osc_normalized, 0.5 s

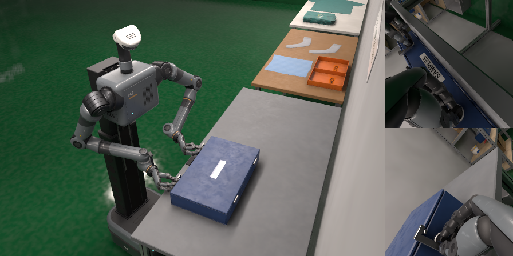R 424 -121 45, 89 45 -9, 43 -88 -18, 4, tips 16 35 123, 24 53 124, 6 57 124, -13 42 57. L 374 156 47, 89 45 -9, -43 89 17, 4, tips 17 -35 123, 24 -56 124, 6 -54 124, -13 -42 57. Base. Camera 1211 -1000 1237, -49 64 -59, 80 59 -2

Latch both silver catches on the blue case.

[0.000, -0.002, -0.003, 0.085, 0.018, -0.014, 0.85, -0.018, -0.157, 0.060, 0.006, 0.089, 0.034, 0.000, 0.078, 0.036, 0.000, 0.000, 0.000, -0.002, -0.002, -0.001, 0.093, 0.019, -0.010, 0.85, -0.019, 0.166, 0.066, 0.006, -0.102, 0.039, 0.000, -0.075, 0.034, 0.000, 0.000, 0.000, 0.000, 0.000, 0.000]
